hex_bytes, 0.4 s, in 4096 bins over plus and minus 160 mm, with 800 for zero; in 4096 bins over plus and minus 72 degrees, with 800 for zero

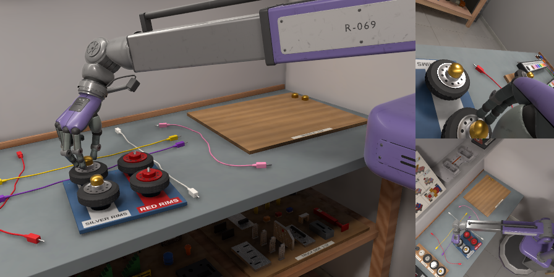R -278 370 831, -1 100 1, -47 0 -88, 28, tips 15 26 122, 24 69 122, 6 70 122, -9 32 78, -18 32 70. Base. Camera 447, -1 37 93, 100 3 0

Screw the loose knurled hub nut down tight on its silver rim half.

8037F87F87F980A5AFC9E7FF8198018007C38008007BE801800800800800800800800800800
